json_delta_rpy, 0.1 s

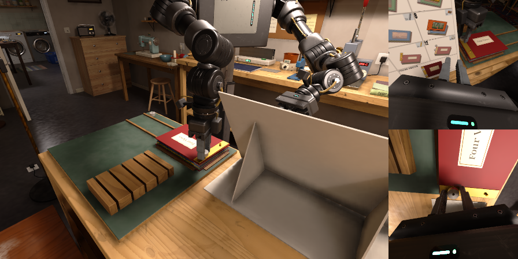R 665 -267 59, 1 0 -100, -81 59 -1, 32. L 665 -67 135, 20 -86 -48, -98 -14 -15, 15. Base. Camera 1156 -391 413, -86 17 -48, 19 98 0

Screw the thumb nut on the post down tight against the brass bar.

{"right": {"rotation": {"roll": 0.0, "pitch": -0.2, "yaw": 11.5}}}
